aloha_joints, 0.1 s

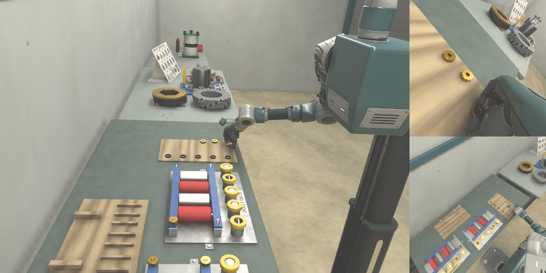R joints -28 36 21 96 6 -63 69, 299 -556 7, -1 -1 -100, 33 -94 0, 13, tips 17 26 107, 17 65 108, 6 44 74, -10 40 66, -21 39 59. Torso joints 871. Base. Camera 495 815 693, -5 -91 -42, -100 3 5
[-0.487, 0.632, 0.369, 1.673, 0.113, -1.095, 1.198, 0.14, 0.017, 0.026, 0.107, 0.017, 0.065, 0.108, 0.006, 0.044, 0.074, -0.010, 0.040, 0.066, -0.021, 0.039, 0.059, 0.871, 0.000, 0.000, 0.000]

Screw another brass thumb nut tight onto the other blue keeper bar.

[-0.488, 0.632, 0.370, 1.674, 0.113, -1.095, 1.198, 0.13, 0.017, 0.025, 0.106, 0.017, 0.064, 0.108, 0.006, 0.044, 0.075, -0.010, 0.040, 0.066, -0.021, 0.039, 0.059, 0.871, 0.000, 0.000, 0.000]
